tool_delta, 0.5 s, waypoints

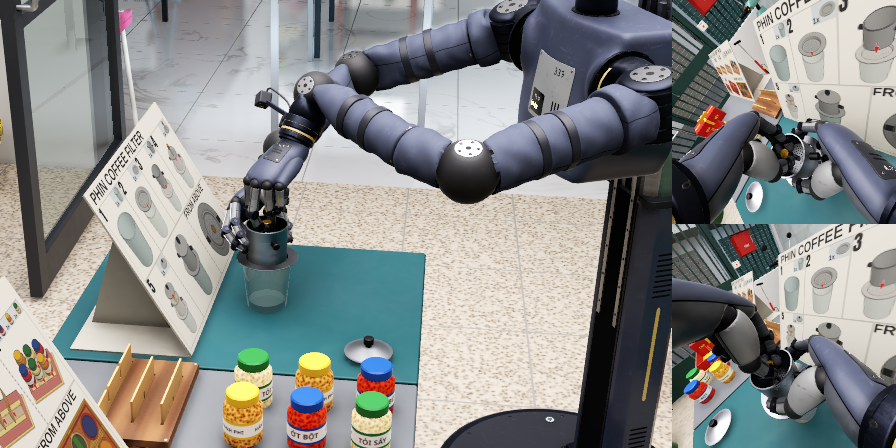R -98 811 1654, 37 48 -80, -91 0 -41, 60, tips 15 9 124, 23 84 126, 7 83 125, -10 43 56, -22 42 51. L -97 776 1651, 1 100 -3, 65 2 76, 7, tips 16 -35 124, 24 -55 125, 6 -59 125, -10 -40 65, -21 -39 58. Base. Camera 929, 1 43 90, 100 -2 0

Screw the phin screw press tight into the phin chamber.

R500500500500500500485t503537492i499483498m500482496r500500500l501499501 L498500500500500626493t502479491i498509496m500511495r500500495l501500496 B500500500
